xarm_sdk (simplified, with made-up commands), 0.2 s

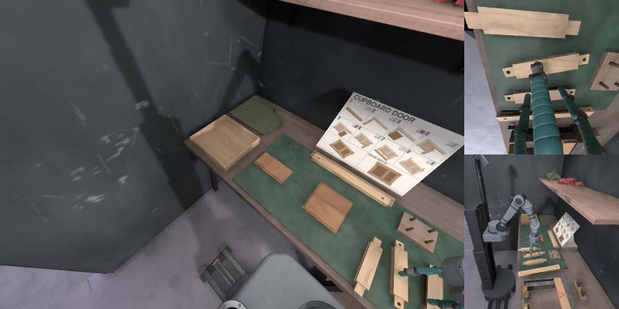R 429 -207 895, 0 -4 -100, 67 74 -3, 82. Base. Camera -7 221 1591, 43 43 -80, 71 -71 0
arm.set_servo_cartesian([429.0, -206.9, 895.4, -178.3, 1.6, 137.9])
arm.set_gripper_position(545)
base.move(0.0, 0.0, 0.0)

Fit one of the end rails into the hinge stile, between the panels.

arm.set_servo_cartesian([422.6, -250.5, 888.3, -179.0, 0.6, 132.9])
arm.set_gripper_position(516)
base.move(0.0, -0.1, 0.0)
